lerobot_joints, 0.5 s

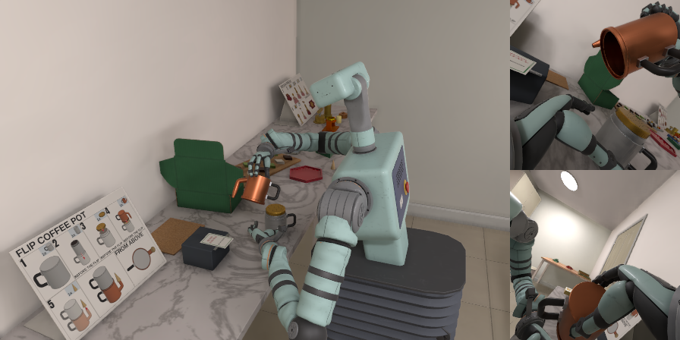R joints 62 57 -40 120 136 -42 -13, 400 2 238, -26 67 -69, 22 74 64, 68, tips 12 -2 105, 18 79 107, 3 79 105. L joints 11 42 -38 131 33 -19 91, 369 18 64, -4 -99 -16, -100 4 -1, 81, tips 13 14 102, 18 -89 104, 4 -93 104. Torso joints 173. Base. Camera -120 1182 832, 38 -83 -40, -91 -40 -3
{"right_j1.pos": 62.2, "right_j2.pos": 56.7, "right_j3.pos": -40.1, "right_j4.pos": 120.2, "right_j5.pos": 135.6, "right_j6.pos": -42.3, "right_j7.pos": -12.9, "right_grip.pos": 85, "right_thumb_x.pos": 12.4, "right_thumb_y.pos": -2.2, "right_thumb_z.pos": 105.0, "right_index_x.pos": 18.4, "right_index_y.pos": 78.6, "right_index_z.pos": 107.0, "right_middle_x.pos": 2.5, "right_middle_y.pos": 78.8, "right_middle_z.pos": 105.5, "left_j1.pos": 10.8, "left_j2.pos": 41.8, "left_j3.pos": -38.0, "left_j4.pos": 130.7, "left_j5.pos": 32.8, "left_j6.pos": -18.9, "left_j7.pos": 90.8, "left_grip.pos": 100, "left_thumb_x.pos": 12.8, "left_thumb_y.pos": 13.7, "left_thumb_z.pos": 101.6, "left_index_x.pos": 17.6, "left_index_y.pos": -89.0, "left_index_z.pos": 104.2, "left_middle_x.pos": 3.6, "left_middle_y.pos": -92.8, "left_middle_z.pos": 103.8, "t1.pos": 172.8, "forward.pos": 0.0, "left.pos": 0.0, "turn_left.pos": 0.0}

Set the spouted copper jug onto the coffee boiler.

{"right_j1.pos": 75.6, "right_j2.pos": 60.8, "right_j3.pos": -47.7, "right_j4.pos": 119.8, "right_j5.pos": 137.6, "right_j6.pos": -57.7, "right_j7.pos": -8.0, "right_grip.pos": 67, "right_thumb_x.pos": 13.0, "right_thumb_y.pos": 23.9, "right_thumb_z.pos": 105.6, "right_index_x.pos": 17.2, "right_index_y.pos": 67.5, "right_index_z.pos": 108.1, "right_middle_x.pos": 3.6, "right_middle_y.pos": 66.9, "right_middle_z.pos": 104.2, "left_j1.pos": 11.0, "left_j2.pos": 41.4, "left_j3.pos": -38.3, "left_j4.pos": 130.6, "left_j5.pos": 32.8, "left_j6.pos": -19.3, "left_j7.pos": 90.8, "left_grip.pos": 100, "left_thumb_x.pos": 12.8, "left_thumb_y.pos": 13.0, "left_thumb_z.pos": 101.7, "left_index_x.pos": 17.7, "left_index_y.pos": -91.8, "left_index_z.pos": 102.4, "left_middle_x.pos": 3.6, "left_middle_y.pos": -93.2, "left_middle_z.pos": 103.9, "t1.pos": 173.1, "forward.pos": -0.1, "left.pos": 0.1, "turn_left.pos": 0.0}
